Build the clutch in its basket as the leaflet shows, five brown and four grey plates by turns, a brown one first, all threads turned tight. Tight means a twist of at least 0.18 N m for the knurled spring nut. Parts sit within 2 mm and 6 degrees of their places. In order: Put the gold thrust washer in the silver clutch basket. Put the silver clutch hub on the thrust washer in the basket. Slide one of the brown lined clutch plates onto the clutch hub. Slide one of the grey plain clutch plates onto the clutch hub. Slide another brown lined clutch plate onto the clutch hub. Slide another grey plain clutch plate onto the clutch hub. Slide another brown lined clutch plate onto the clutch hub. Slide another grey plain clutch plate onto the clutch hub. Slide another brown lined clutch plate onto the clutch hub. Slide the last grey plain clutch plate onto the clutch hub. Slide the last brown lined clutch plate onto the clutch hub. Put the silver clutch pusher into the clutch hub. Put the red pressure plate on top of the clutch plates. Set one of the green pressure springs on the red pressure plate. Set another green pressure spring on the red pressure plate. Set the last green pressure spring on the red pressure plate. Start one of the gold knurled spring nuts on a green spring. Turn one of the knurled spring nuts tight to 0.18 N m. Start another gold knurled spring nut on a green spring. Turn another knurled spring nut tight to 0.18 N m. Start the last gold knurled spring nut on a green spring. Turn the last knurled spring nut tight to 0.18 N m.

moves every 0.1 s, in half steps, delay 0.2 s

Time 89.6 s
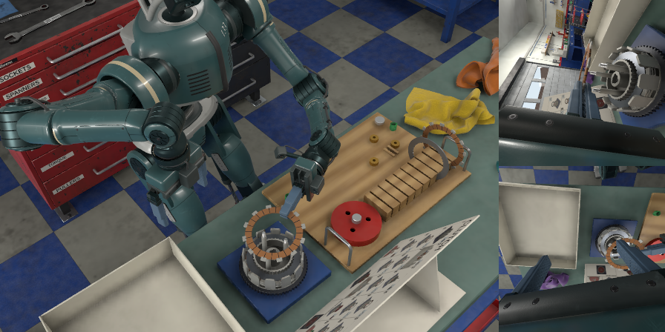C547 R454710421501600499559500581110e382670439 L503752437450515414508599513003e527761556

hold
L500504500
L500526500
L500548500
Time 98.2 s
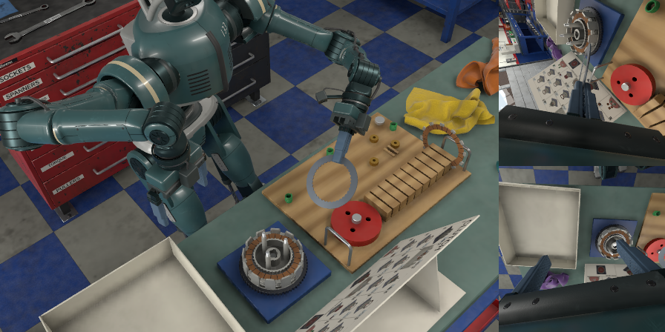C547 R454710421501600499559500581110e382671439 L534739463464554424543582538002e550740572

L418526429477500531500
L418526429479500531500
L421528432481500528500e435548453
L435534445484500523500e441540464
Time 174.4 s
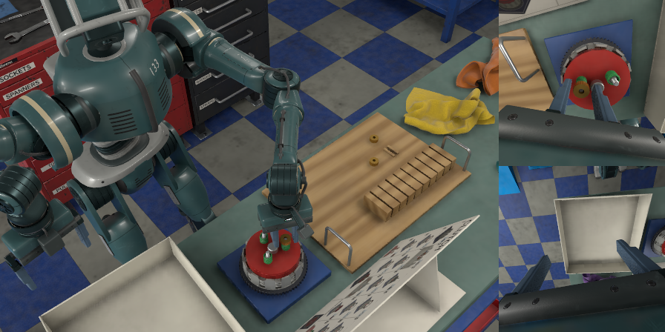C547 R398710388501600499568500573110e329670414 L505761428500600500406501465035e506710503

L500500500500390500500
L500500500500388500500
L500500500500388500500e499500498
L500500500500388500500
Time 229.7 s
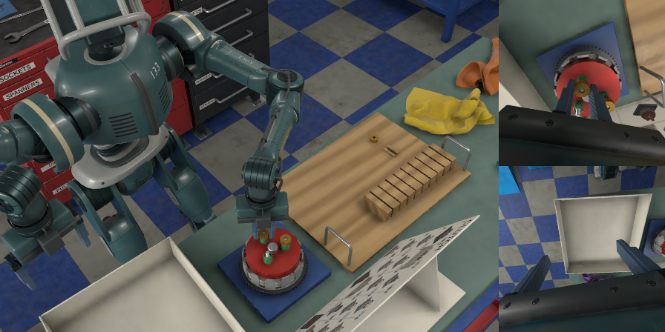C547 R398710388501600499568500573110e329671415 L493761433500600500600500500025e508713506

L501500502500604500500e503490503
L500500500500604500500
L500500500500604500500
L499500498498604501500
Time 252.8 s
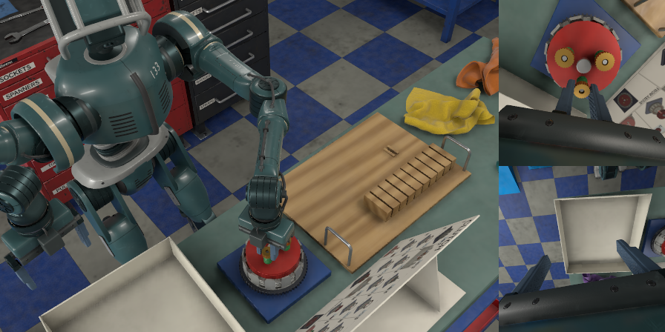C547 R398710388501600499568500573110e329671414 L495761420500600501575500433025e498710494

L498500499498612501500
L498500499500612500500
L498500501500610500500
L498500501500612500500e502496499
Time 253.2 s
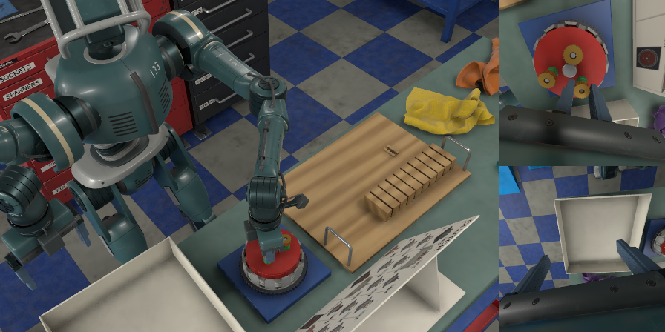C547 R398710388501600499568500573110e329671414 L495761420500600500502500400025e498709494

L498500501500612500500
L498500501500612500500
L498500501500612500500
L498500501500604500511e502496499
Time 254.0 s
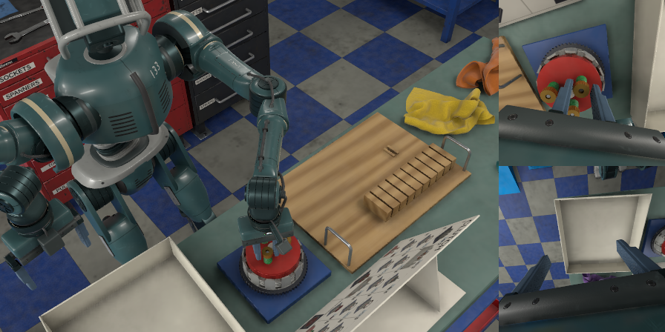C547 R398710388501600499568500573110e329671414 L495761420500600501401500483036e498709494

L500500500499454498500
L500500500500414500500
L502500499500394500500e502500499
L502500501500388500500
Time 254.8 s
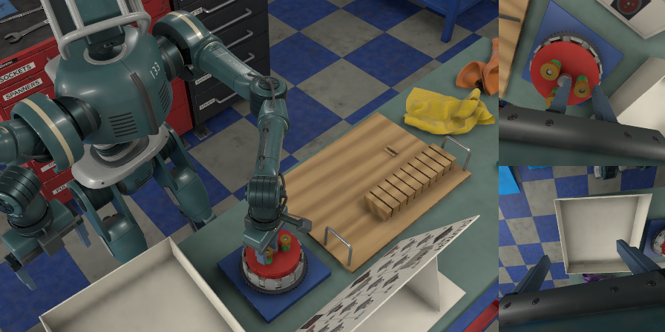C547 R398710388501600499568500573110e329672414 L495761420500600500465500406036e498709494

L500500500501390502500
L500500500501388502500e499500498
L500500500502388499500
L500500500502388499500
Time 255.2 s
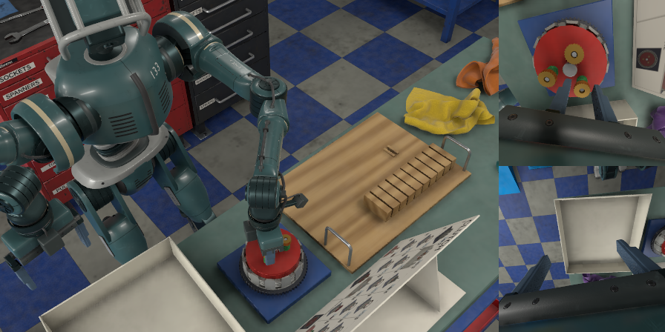C547 R398710388501600499568500573110e329672414 L495761420500600500544500410036e498710495

L498502501500390500500e502498499
L500500500500390500500
L500498500500390500500
L500500500500390500500
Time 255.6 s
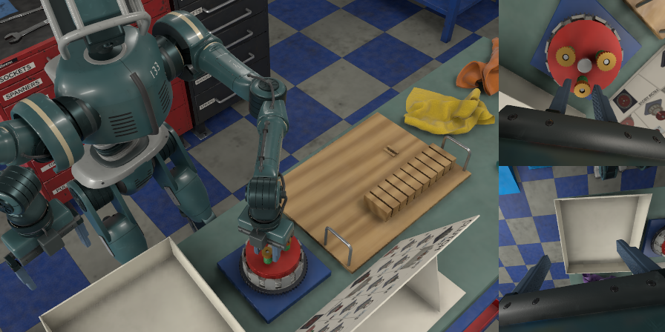C547 R398711388501600499568500573110e329672414 L495761420500600500598500481036e498709494

L500502500500388500500
L500500500500388500500e499500498
L500500500500388500500
L500500500500390500500
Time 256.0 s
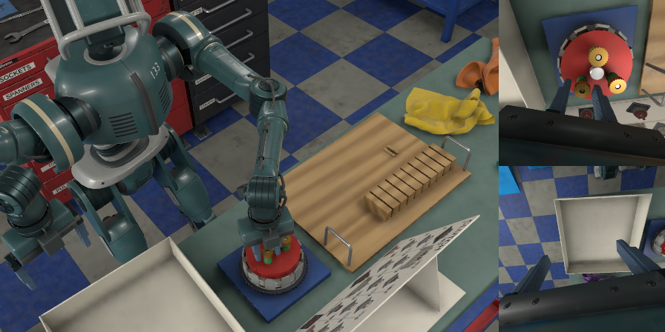C547 R398710388501600499568500573110e329672414 L495761420500600500587500550036e498710494

L500502500501390502500e500500500
L500500500500388500500
L500498500500388500500
L500500500500390500500
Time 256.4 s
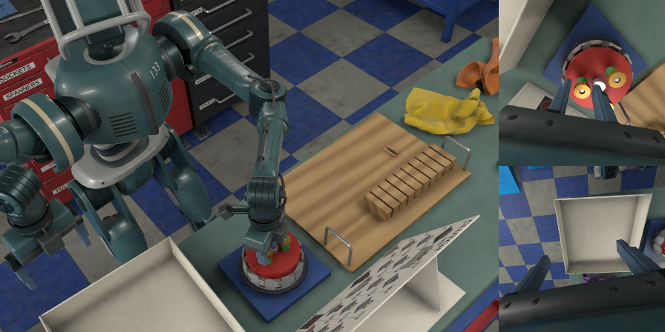C547 R398710388501600499568500573110e329672414 L495761420500600500523500597036e498710494

L500500500500390500500
L500500500500390500500e500500500
L500500500500388500500
L500500500500396500500
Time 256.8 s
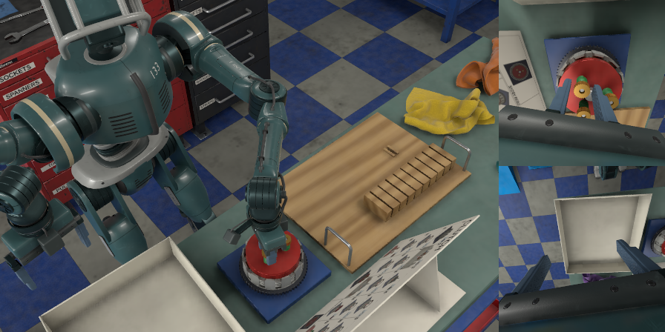C547 R398710388501600499568500573110e329671414 L495761420500600500445500583036e498711494

L500502500500434500500
L500500500
hold
L500500500500500500484
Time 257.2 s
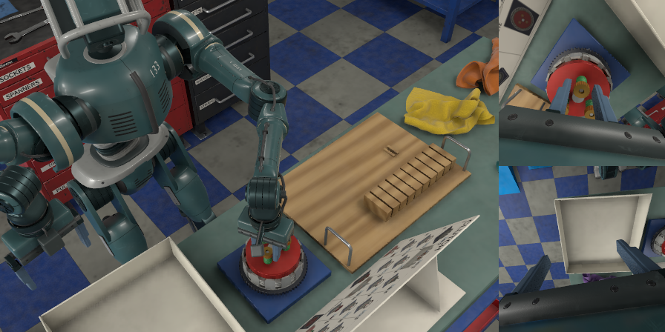C547 R398710388501600499568500573110e329671414 L495761420500600500407500538036e497712494

hold
L500500500
hold
hold
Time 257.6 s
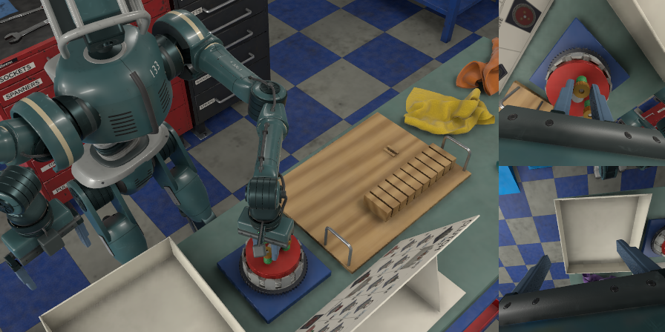C547 R398710388501600499568500573110e329671414 L495761420500600500407500537025e497712494

L500500500500500500494
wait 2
L500500500500546500500e503490503
L500500500500592500500
L500500500500610500500
L500500500500610500500
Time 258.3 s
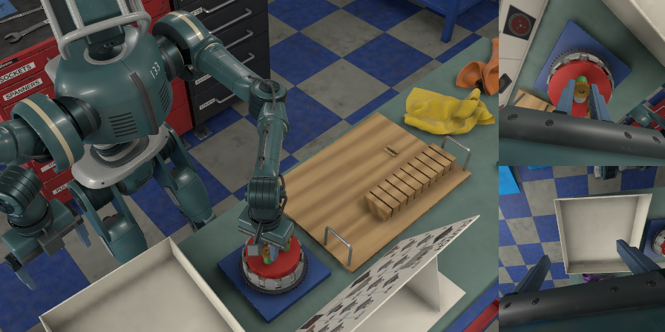C547 R398711388501600499568500573110e329672415 L495761420500600500424500565024e498711494

L500500500500610500500
L500500500500612500500e501496502
L500500500500612500500
L500500500500612500500
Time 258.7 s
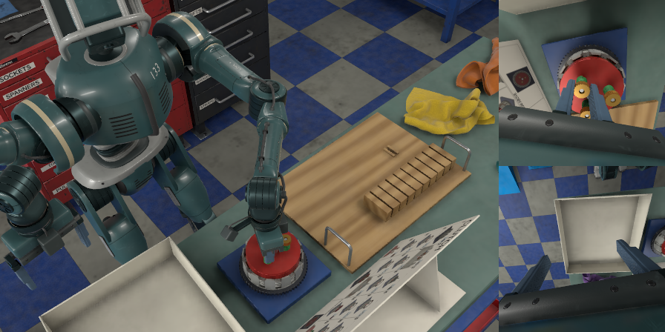C547 R398710388501600499568500573110e329672414 L495761420500600501505499600024e498711494

L500500500500610500500e502492501
L500500500500610500500
L500500500500612500500
L500500500498612501500
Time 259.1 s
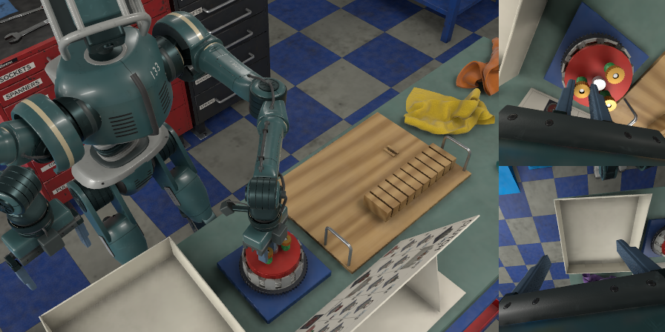C547 R398711388501600499568500573110e329672415 L495761420500600501570499572024e498710494

L499500498498610501500
L499500498500612500500e499492498
L499500498500612500500
L499500498500612500500
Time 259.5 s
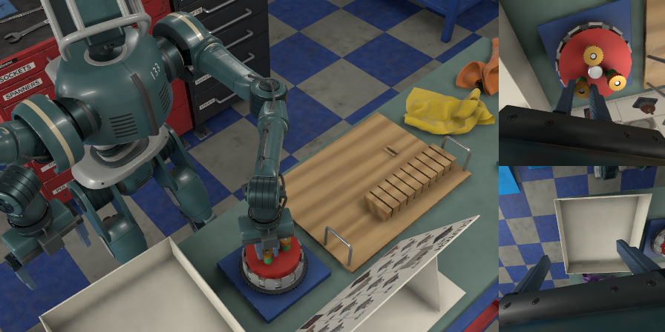C547 R398710388501600499568500573110e329672415 L495761420500600500600500498024e498710494

L499500498500610500500
L498500501500610500500
L498500501500612500500e502496499
L498500499500612500500
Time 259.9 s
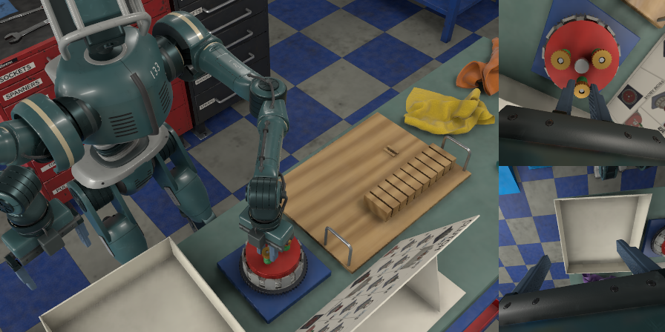C547 R398710388501600499568500573110e329672414 L495761420500600500560500420024e498710494

L498500499500612500500
L498500501500612500500
L498500501500612500500e502496499
L498500501500612500500
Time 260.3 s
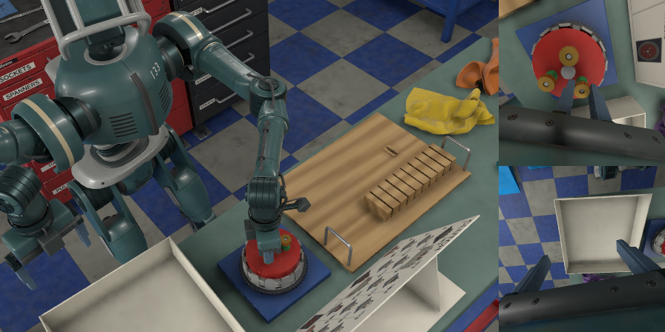C547 R398710388501600499568500573110e329672414 L495761420500600500492500400024e498710494

L498500501500610500500
L498500501500610500500
L498500501500612500500e502496499
L498500501500604500511
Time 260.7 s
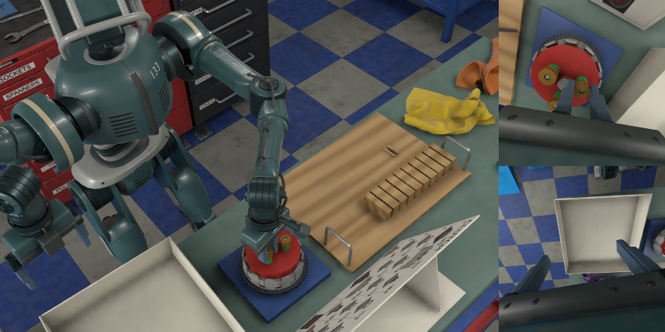C547 R398710388501600499568500573110e329672414 L495761420500600500422500438024e498710494

L498500501500566500500
L500500500500524500500
hold
L502500499500492500500
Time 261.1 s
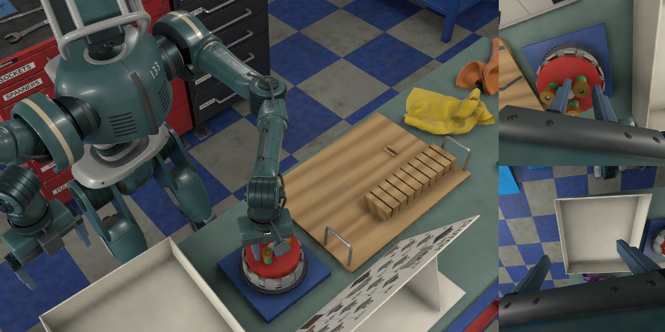C547 R398710388501600499568500573110e329672414 L495761420500600500401500483035e498709494

L500500500500456500500
L500500500500416500500e502498499
L500500500500396500500
L500500500500392500500
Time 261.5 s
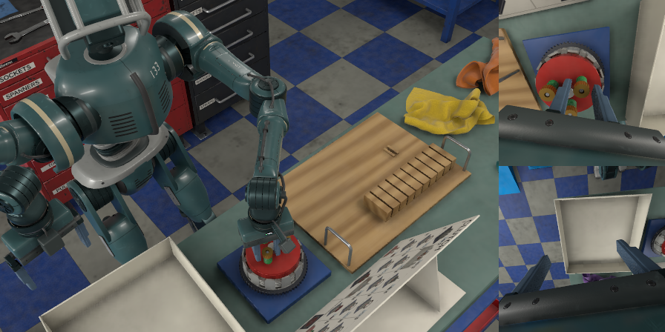C547 R398710388501600499568500573110e329672414 L495761420500600500411500454035e498709494

L501500502500392500500
L500500500500392500500e502498499
L500500500500392500500
L500500500500392500500
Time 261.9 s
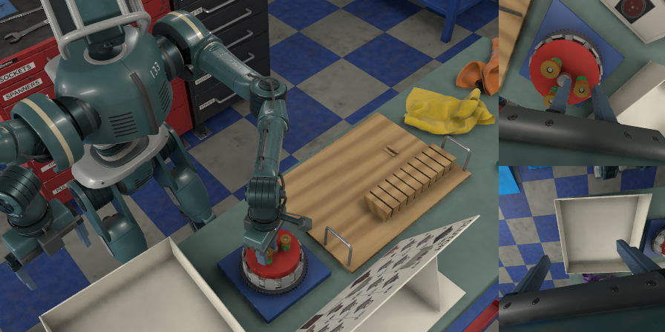C547 R398710388501600499568500573110e329672414 L495761420500600500471500404035e498709495

L500500500501392502500
L500500500501392502500e499498498
L500500500500392500500
L500500500502392499500
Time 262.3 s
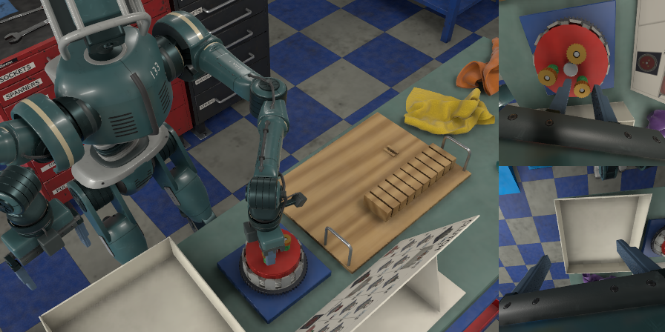C547 R398710388501600499568500573110e329672414 L495761420500600500548500412035e498710494

L500502500502392499500
L500500500500392500500e502496501
L500500500500392500500
L500498500500392500500
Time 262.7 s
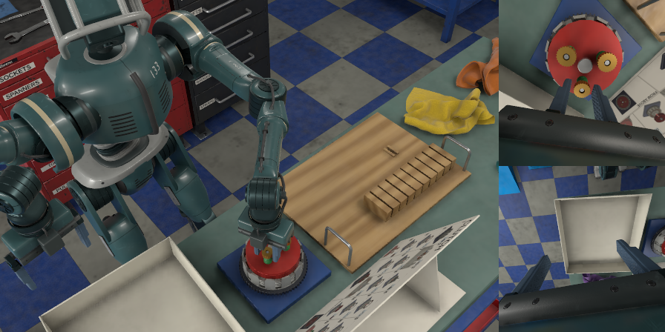C547 R398711388501600499568500573110e329672414 L495761420500600500596500473035e498710494

L498500501500392500500
L500500500500392500500
L502500499500392500500e500498500
L500500500500392500500
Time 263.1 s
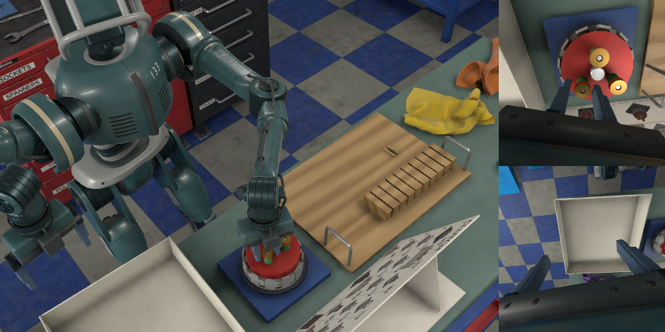C547 R398710388501600499568500573110e329672414 L495761420500600500581500559035e498711494

L500500500500392500500
L500500500500392500500
L500502500500392500500e501500502
L500500500500392500500
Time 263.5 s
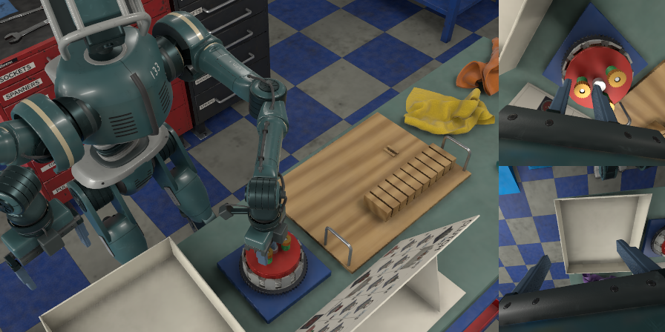C547 R398710388501600499568500573110e329672414 L495761420500600501515499599035e498711494

L500500500500392500500
L500500500500392500500
L500500500500392500500
L500500500500400500500e501500502
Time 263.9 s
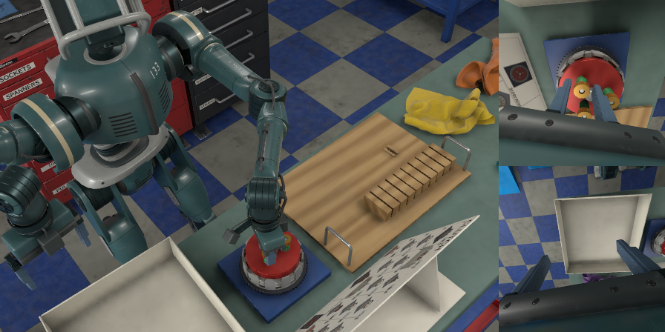C547 R398710388501600499568500573110e329672414 L495761420500600501448500586035e497711494

L500500500500436500500
L500500500500476500500
L500500500
L500500500500500500484
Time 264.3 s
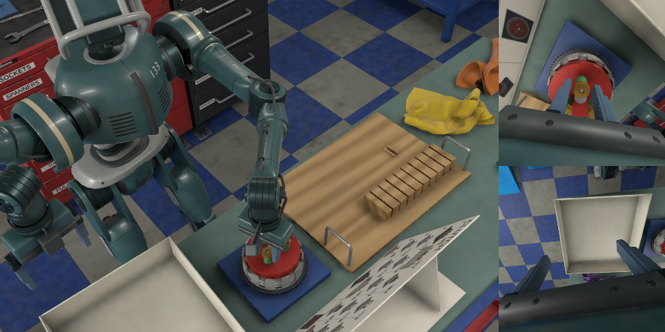C547 R398710388501600499568500573110e329671414 L495761420500600501414500551035e497712494

hold
hold
hold
hold
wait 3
